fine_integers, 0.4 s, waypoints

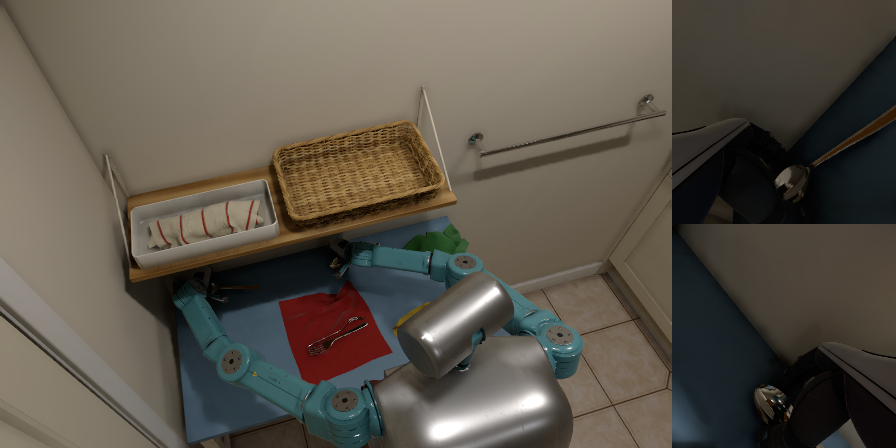R 669 95 18, 10 3 -99, 97 22 10, 51, tips 15 14 124, 21 80 126, 4 80 126. L 699 509 19, 15 -2 -99, -98 14 -15, 51, tips 15 -14 124, 21 -80 125, 4 -79 125. Base. Camera -212 324 1386, 59 -15 -79, -29 -96 -3
66852,9497,1813,19175,24054,1293,5056,1511,1413,12423,2101,7952,12570,429,7985,12563,69876,50926,1941,-19907,22988,-1725,5050,1503,-1402,12395,2147,-7973,12510,372,-7932,12521,0,0,0

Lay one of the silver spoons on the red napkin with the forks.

66869,9498,1765,19177,24052,1293,2635,1512,2677,12426,2100,6867,12570,429,6905,12563,69889,50911,1882,-19903,22997,-1718,2613,1505,-2673,12398,2146,-6666,12514,373,-6684,12520,-12,2,1
